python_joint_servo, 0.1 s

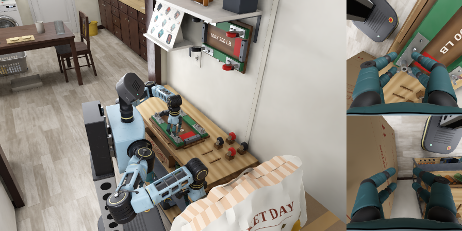R joints 82 126 -63 133 -72 101 91, 232 -451 162, 1 0 -100, -16 99 0, 33, tips 19 -25 131, 19 25 131, -19 25 131, -19 -25 131. L joints 84 46 -74 129 -86 102 127, 345 123 110, 0 0 -100, 71 70 0, 27, tips 18 22 131, 19 -22 131, -19 -23 131, -19 23 131. Torso joints 593. Base. Camera -101 -1108 1129, 28 78 -57, 94 -33 1
right.servo_j([1.425, 2.202, -1.099, 2.318, -1.263, 1.760, 1.580])
right.gripper.move(0.033)
right.move_thumb(0.019, -0.025, 0.131)
right.move_index(0.019, 0.025, 0.131)
right.move_middle(-0.019, 0.025, 0.131)
right.move_ring(-0.019, -0.025, 0.131)
left.servo_j([1.463, 0.808, -1.287, 2.259, -1.500, 1.777, 2.224])
left.gripper.move(0.027)
left.move_thumb(0.018, 0.022, 0.131)
left.move_index(0.019, -0.022, 0.131)
left.move_middle(-0.019, -0.023, 0.131)
left.move_ring(-0.019, 0.023, 0.131)
torso.move(0.593)
base.move(0.000, 0.000, 0.000)

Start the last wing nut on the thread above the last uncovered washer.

right.servo_j([1.427, 2.206, -1.098, 2.321, -1.262, 1.760, 1.580])
left.servo_j([1.463, 0.809, -1.286, 2.263, -1.500, 1.777, 2.226])
left.move_middle(-0.019, -0.009, 0.127)
left.move_ring(-0.019, 0.009, 0.127)
base.move(0.011, -0.011, 0.097)
